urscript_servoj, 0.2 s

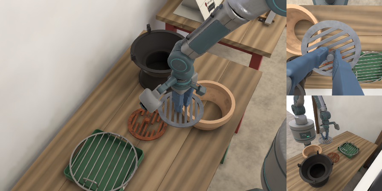R joints -24 31 117 1 32 24, 466 195 210, -1 0 -100, 1 100 0, 17. Torso joints 285. Camera -1 787 1218, 46 -42 -78, -70 -72 -3
servoj([-0.4158, 0.5475, 2.0397, 0.0129, 0.5577, 0.4104])
rq_move(207)
set_torso([0.285])

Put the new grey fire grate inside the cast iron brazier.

servoj([-0.3309, 0.5509, 1.9322, 0.0024, 0.6599, 0.3350])
rq_move(255)
